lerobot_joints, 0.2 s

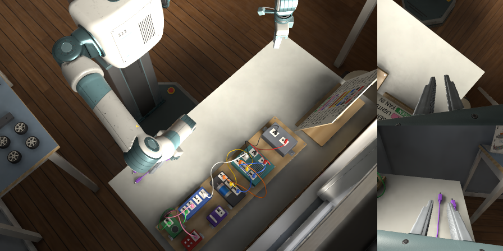R joints 85 9 -140 109 -95 96 -160, 411 -273 54, -7 -82 -57, -100 8 0, 34. L joints 99 84 -107 124 86 -83 85, 426 475 212, 0 0 -100, -71 71 0, 21. Torso joints 799. Base. Camera 937 -375 1589, -33 21 -92, 68 73 -7
{"right_j1.pos": 84.8, "right_j2.pos": 9.0, "right_j3.pos": -140.0, "right_j4.pos": 108.8, "right_j5.pos": -94.6, "right_j6.pos": 96.2, "right_j7.pos": -159.9, "right_grip.pos": 26, "left_j1.pos": 99.2, "left_j2.pos": 84.2, "left_j3.pos": -107.2, "left_j4.pos": 124.0, "left_j5.pos": 86.2, "left_j6.pos": -82.6, "left_j7.pos": 84.9, "left_grip.pos": 16, "t1.pos": 799.4, "forward.pos": 0.0, "left.pos": 0.0, "turn_left.pos": 0.0}

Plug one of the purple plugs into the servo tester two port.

{"right_j1.pos": 84.6, "right_j2.pos": 9.9, "right_j3.pos": -141.0, "right_j4.pos": 109.5, "right_j5.pos": -96.0, "right_j6.pos": 95.8, "right_j7.pos": -160.0, "right_grip.pos": 20, "left_j1.pos": 99.2, "left_j2.pos": 84.2, "left_j3.pos": -107.2, "left_j4.pos": 124.0, "left_j5.pos": 86.2, "left_j6.pos": -82.7, "left_j7.pos": 85.0, "left_grip.pos": 16, "t1.pos": 799.4, "forward.pos": 0.0, "left.pos": 0.1, "turn_left.pos": 0.0}
